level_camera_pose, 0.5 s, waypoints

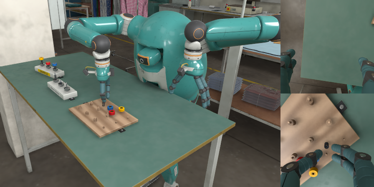R -146 475 952, 1 100 3, 0 -3 100, 18, tips 0 -18 146, 12 17 147, -12 17 146. L 182 391 801, 0 100 0, -74 0 67, 126, tips 0 75 145, 12 -74 147, -12 -74 147. Camera 531, 1 43 90, 100 -2 0
R464619488501600503500497600018t500500500i500500500m500500500 L546598450500600500426500567126t500500500i500500500m500500500

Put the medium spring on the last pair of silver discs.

R463625488500600503500497600018t500500499m500499500
